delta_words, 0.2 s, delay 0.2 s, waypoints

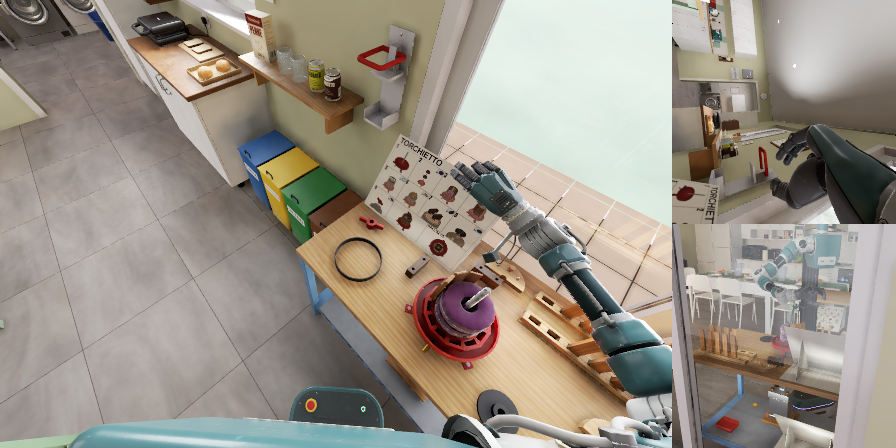R 310 446 467, -18 25 95, -75 -66 3, 25, tips 15 27 124, 24 67 125, 7 67 126, -10 40 66, -21 39 60. Base. Camera 821, 0 81 58, 100 0 0

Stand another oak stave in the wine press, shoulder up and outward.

R right 76 down 37 near 24 tipnear 5 cw 30 tipright 6 open 1t500499500r500500499l500500500 B500500500
